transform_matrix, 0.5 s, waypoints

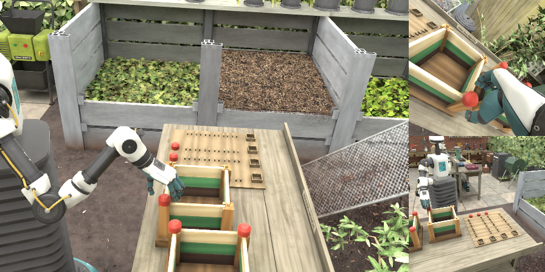R 491 -370 227, 0 0 -100, 94 -34 0, 65, tips 15 8 124, 21 86 126, 4 89 125, -13 86 122, -27 89 109. Base. Camera 264 -1296 1045, 30 79 -53, 94 -32 5
matrix: 0.341 0.940 0.002 0.491 0.940 -0.341 0.002 -0.370 0.003 0.001 -1.000 0.227; gripper: 0.065; thumb: 0.015 0.008 0.124; index: 0.021 0.086 0.126; middle: 0.004 0.089 0.125; ring: -0.013 0.086 0.122; little: -0.027 0.089 0.109
base: 0.000 0.000 0.000

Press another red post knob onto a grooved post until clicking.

matrix: 0.341 0.940 0.001 0.491 0.940 -0.341 0.002 -0.371 0.002 0.000 -1.000 0.260; gripper: 0.063; middle: 0.004 0.087 0.125; little: -0.027 0.090 0.109
